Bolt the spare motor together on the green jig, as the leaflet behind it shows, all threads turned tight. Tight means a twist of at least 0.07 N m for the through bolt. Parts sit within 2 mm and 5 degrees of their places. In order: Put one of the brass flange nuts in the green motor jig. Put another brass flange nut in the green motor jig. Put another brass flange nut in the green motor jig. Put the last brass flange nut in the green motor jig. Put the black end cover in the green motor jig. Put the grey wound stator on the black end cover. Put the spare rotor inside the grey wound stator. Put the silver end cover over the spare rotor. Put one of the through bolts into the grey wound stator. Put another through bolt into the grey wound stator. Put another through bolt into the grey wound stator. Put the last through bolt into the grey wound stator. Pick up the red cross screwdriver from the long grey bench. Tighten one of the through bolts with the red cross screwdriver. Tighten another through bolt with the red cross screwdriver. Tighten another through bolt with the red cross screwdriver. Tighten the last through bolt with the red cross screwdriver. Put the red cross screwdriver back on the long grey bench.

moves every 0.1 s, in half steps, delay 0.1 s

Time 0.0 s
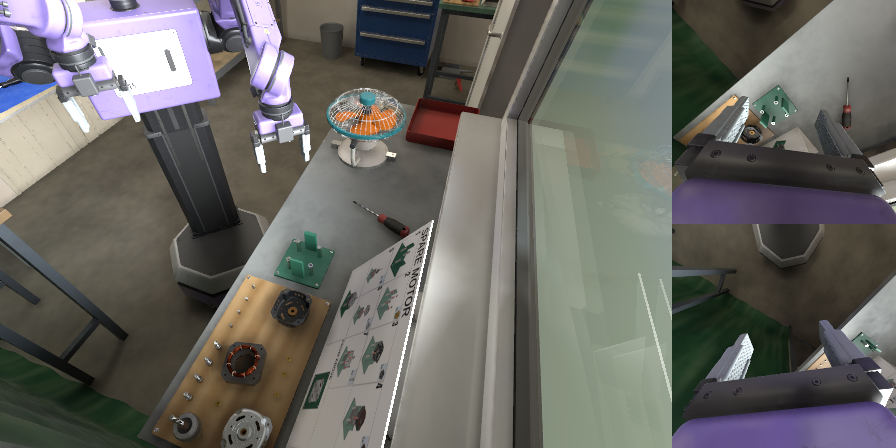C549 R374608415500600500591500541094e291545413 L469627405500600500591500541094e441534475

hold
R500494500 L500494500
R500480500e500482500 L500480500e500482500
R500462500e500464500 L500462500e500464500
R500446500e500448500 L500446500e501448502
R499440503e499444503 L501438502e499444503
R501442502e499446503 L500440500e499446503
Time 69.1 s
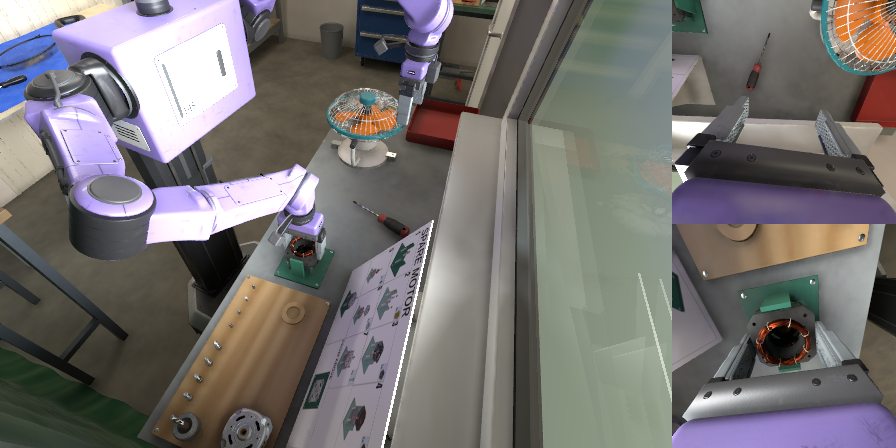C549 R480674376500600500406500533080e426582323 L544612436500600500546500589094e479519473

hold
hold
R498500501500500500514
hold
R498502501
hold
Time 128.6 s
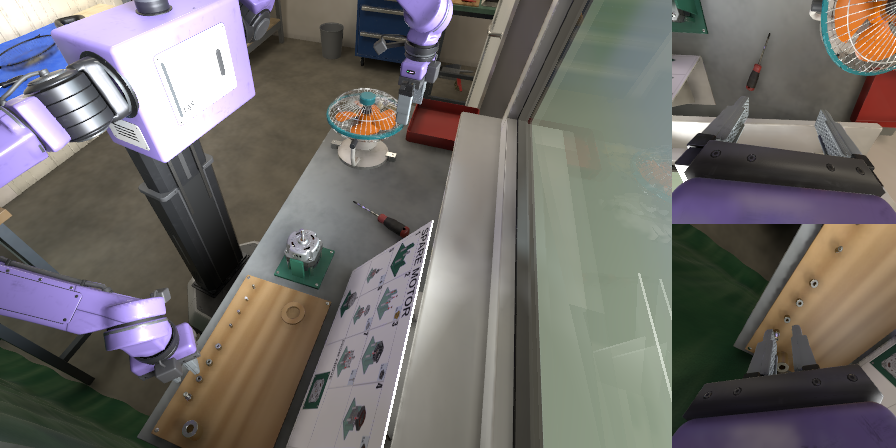C549 R427670300501600500590499543024e352583318 L544612436500600500546500589094e479519473

R492524490
hold
hold
hold
hold
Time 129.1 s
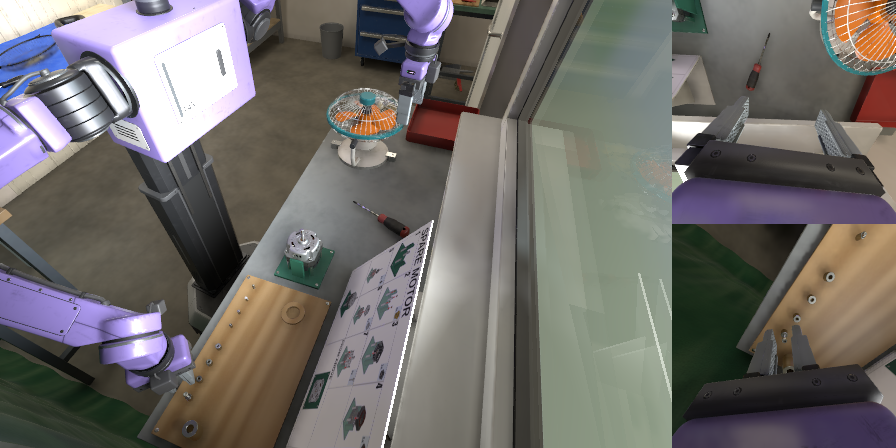C549 R425675298500600500590500543024e352583318 L544612436500600500546500589094e479519473

hold
hold
R501500502
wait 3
R502512493500500500494
R501524487
R501532487
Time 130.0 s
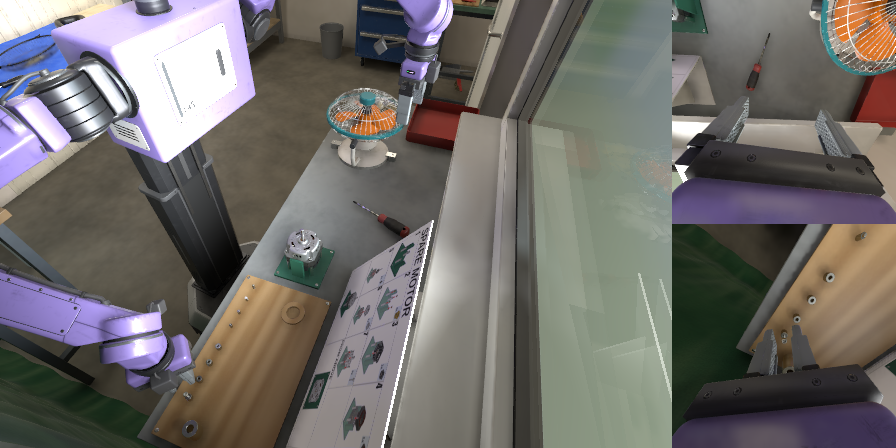C549 R425675298500600500590500543018e352583317 L544612436500600500546500589094e479519473

R501528491
R499518496
hold
hold
hold
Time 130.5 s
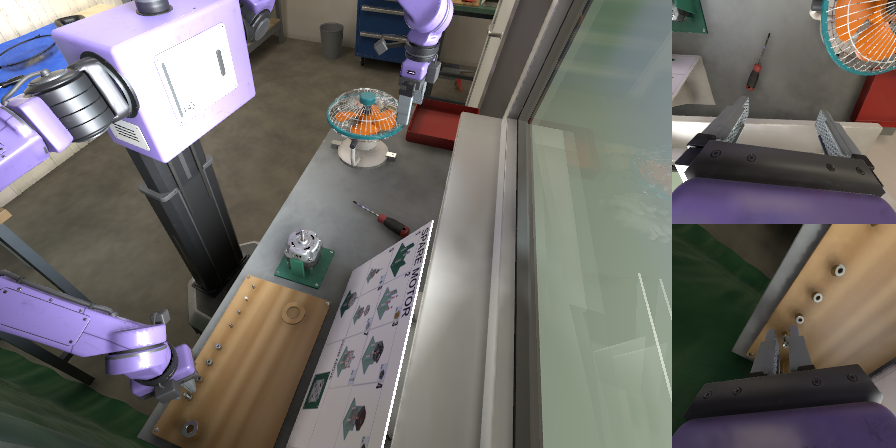C549 R425680296500600500590500544018e356582316 L544612436500600500546500589094e479519473

R500500500500500500482
hold
hold
hold
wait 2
R500480500
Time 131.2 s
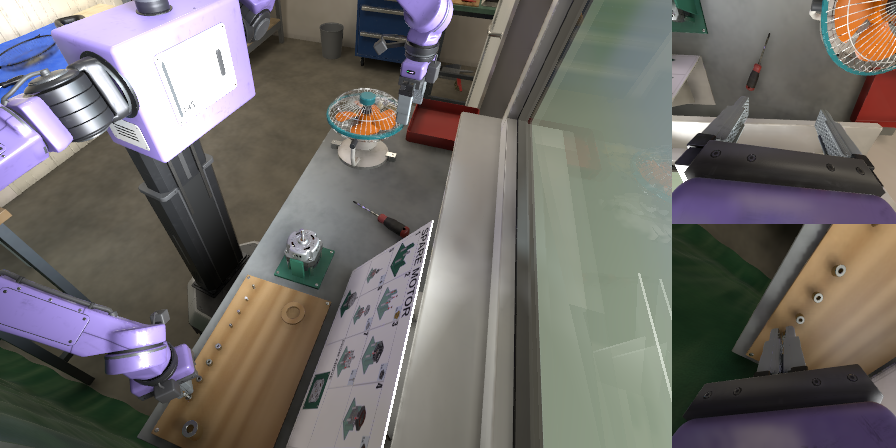C549 R425680296500600500590500544008e356582316 L544612436500600500546500589094e479519473

R504460505
R514440525
R527432550
R543438580
R555452601
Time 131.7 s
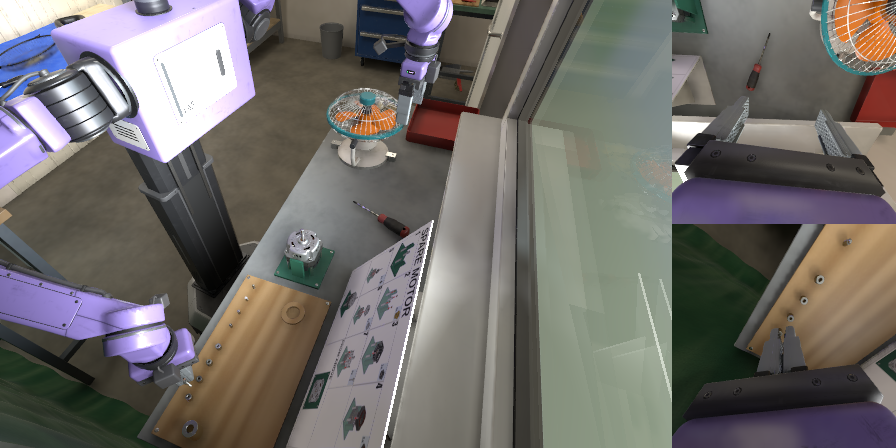C549 R428670301500600500590500543008e352583317 L544612436500600500546500589094e479519473

R563464615
R564468619
R564466619
R563466622
R563466622e591472474
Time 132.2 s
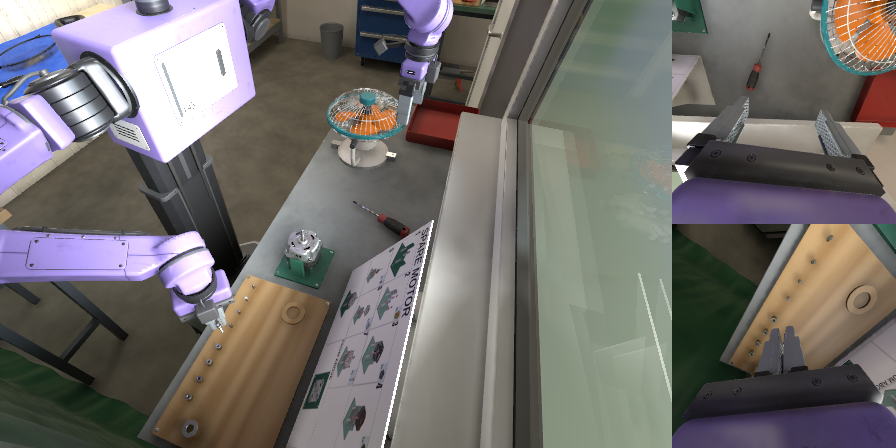C549 R441662326500600499590501543008e362579313 L544612436500600500546500589094e479519473

R563468622
R565468621
R565466621
R565466621e631460508
R564466619e634462522
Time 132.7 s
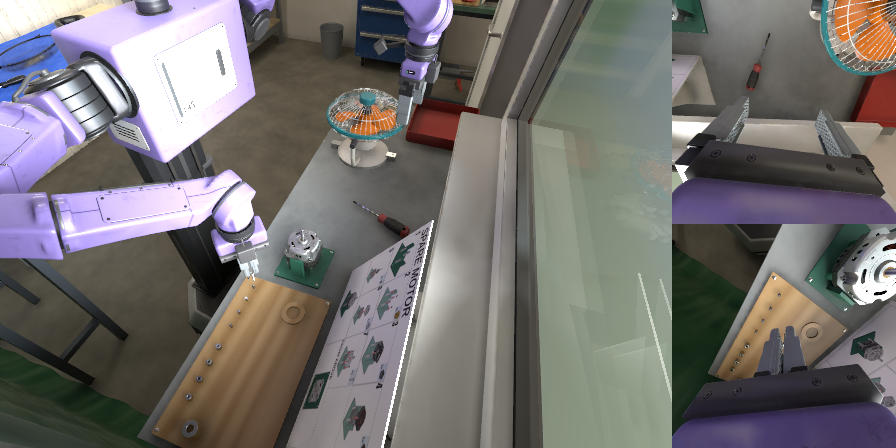C549 R455654352500600499590501543008e386572310 L544612436500600500546500589094e479519473

R564466619e629466530
R567468620e630464543
R567478620e631472557
R563494615e622486563
R549536589e600518554
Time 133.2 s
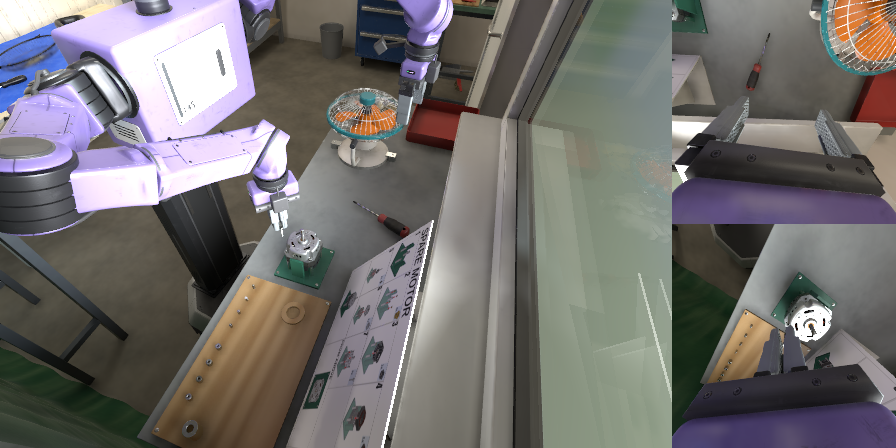C549 R469648378500600499590501543008e415563318 L544612436500600500546500589094e479519473

R533572558e572542539
R516582526e542548520
R505564507e521538509
R502536499
hold
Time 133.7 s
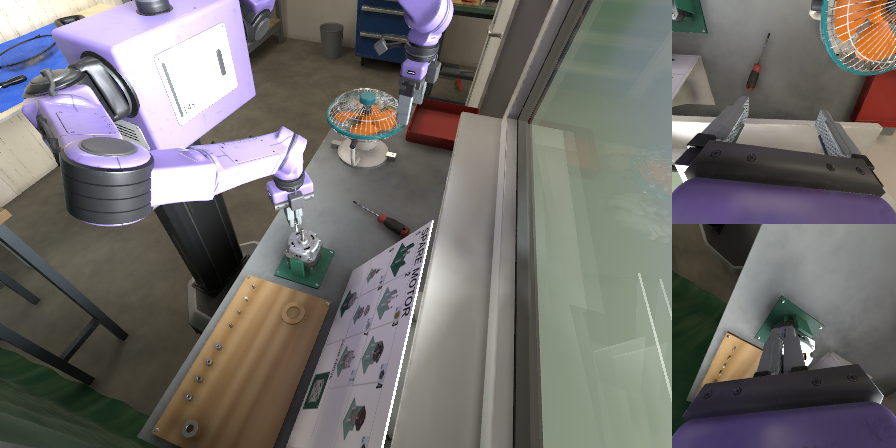C549 R474661388500600500590500543008e430569326 L544612436500600500546500589094e479519473

hold
hold
hold
hold
R499500498
